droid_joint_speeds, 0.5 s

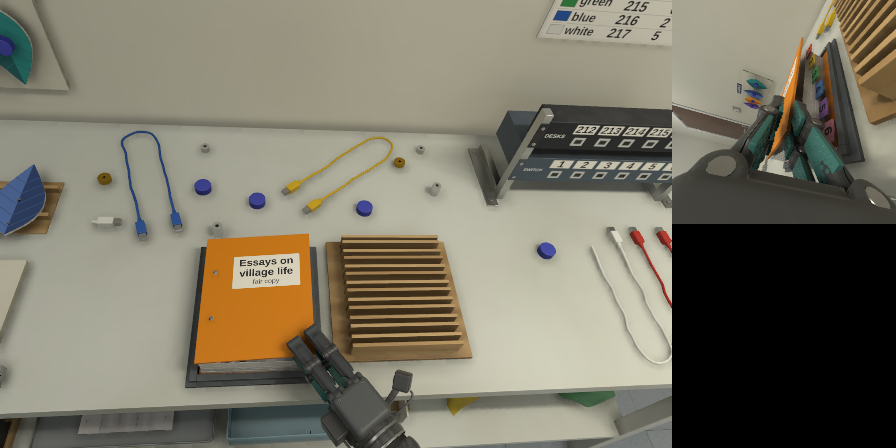R joints 84 47 55 129 96 -27 53, 531 65 877, 26 96 -7, 6 -8 -99, 13. Torso joints 638. Camera 306 -67 1522, 53 29 -80, 60 -79 11

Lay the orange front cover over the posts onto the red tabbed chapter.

[0.07, 0.17, -0.09, 0.03, -0.33, 0.01, 0.30, 0.89, 0.000]
